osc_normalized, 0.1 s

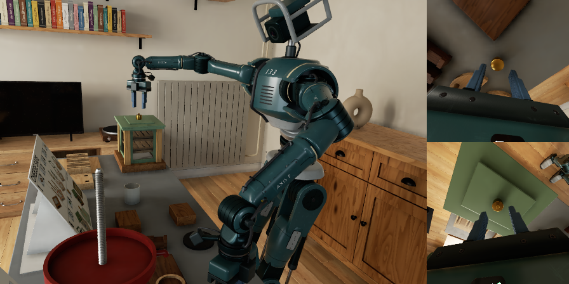R 573 -480 298, 0 0 -100, -83 56 0, 44. L 386 619 74, 0 0 -100, -75 -66 0, 48. Base. Camera 572 1188 593, -22 -94 -27, -98 21 6

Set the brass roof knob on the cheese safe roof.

[0.000, 0.000, 0.000, 0.000, 0.000, 0.000, 0.20, -0.002, 0.004, -0.074, 0.000, 0.000, 0.000, 0.12, 0.000, 0.000, 0.000]
